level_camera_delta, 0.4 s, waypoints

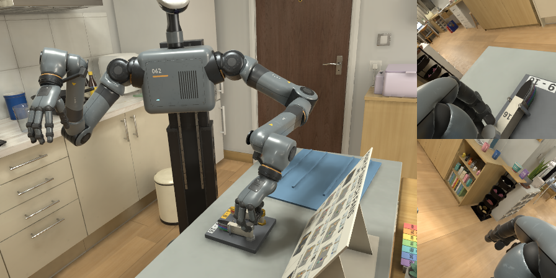R -470 272 899, 1 100 0, -9 0 -100, 96, tips 17 -13 122, 29 106 123, 6 107 125, -18 107 121. L 76 531 756, 0 100 -1, 80 1 60, 16, tips 16 -30 123, 25 -64 124, 6 -62 124, -14 -43 56. Base. Camera 596, -3 34 94, 100 7 0

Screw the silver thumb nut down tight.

R500500501t500500500 L498500502501430500507t500504500i500496500m500494500r500502501 B500500500
